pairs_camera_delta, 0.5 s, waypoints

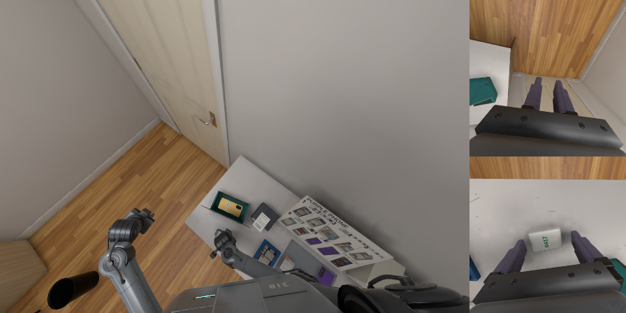R -51 463 908, 0 36 93, -89 -43 17, 89. L -394 264 710, -19 11 98, -81 -58 -9, 26. Base. Head -7 69. Camera 1864, 0 -36 -93

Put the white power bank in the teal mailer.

R: position x=+0 y=+4 z=+9 rotation rx=+0.0 ry=-0.2 rz=-0.4 | L: position x=+0 y=+0 z=+0
